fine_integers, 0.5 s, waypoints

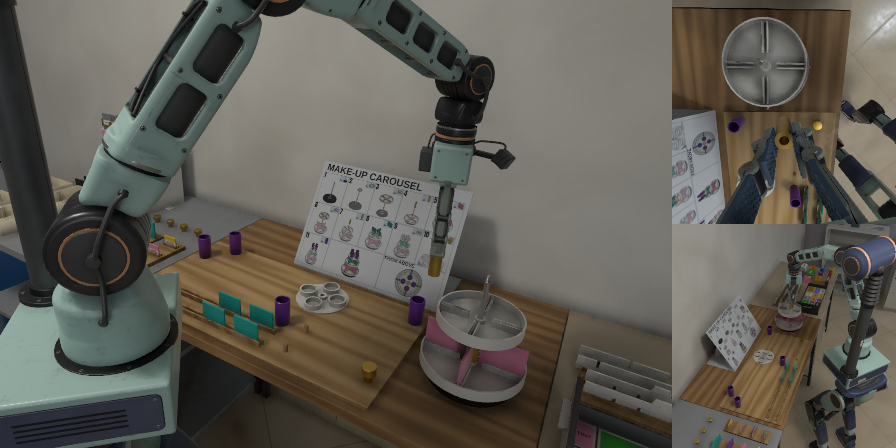R 543 108 283, -1 0 -100, -49 -87 1, 19. Base. Camera 159 -562 639, 25 88 -40, 97 -26 5
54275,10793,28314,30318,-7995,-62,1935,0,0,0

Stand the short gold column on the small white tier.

63714,5262,30812,30326,-7993,53,36,0,0,0
